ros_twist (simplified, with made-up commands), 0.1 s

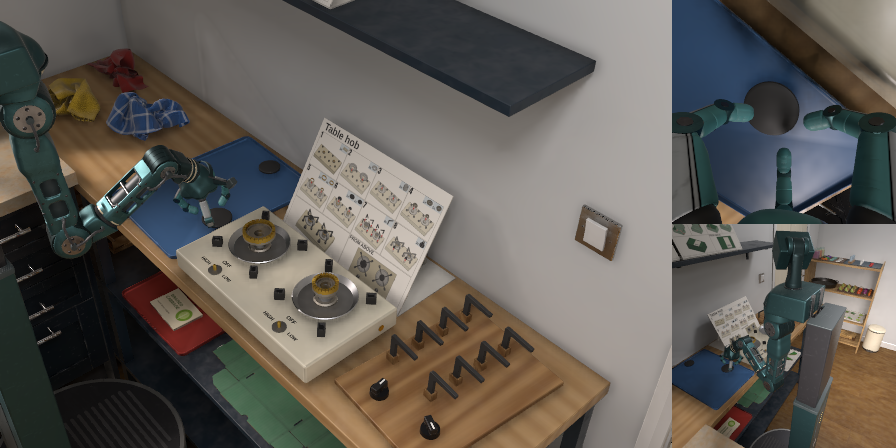R 435 -58 36, 19 2 -98, -98 -9 -19, 58, tips 0 -46 143, 28 16 136, -28 16 136. Base. Camera -404 -1516 1343, 51 59 -63, 76 -66 0

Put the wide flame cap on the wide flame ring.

twist: {linear: {x: 0.000, y: 0.000, z: 0.000}, angular: {x: 0.00, y: 0.00, z: 0.00}}
gripper: {position: 0.066}
thumb: {thumb_x: 0.000, thumb_y: -0.083, thumb_z: 0.049}
index: {index_x: 0.000, index_y: 0.000, index_z: 0.000}
middle: {middle_x: 0.000, middle_y: 0.000, middle_z: 0.000}
cmd_vel: {linear: {x: 0.000, y: 0.000}, angular: {z: 0.00}}
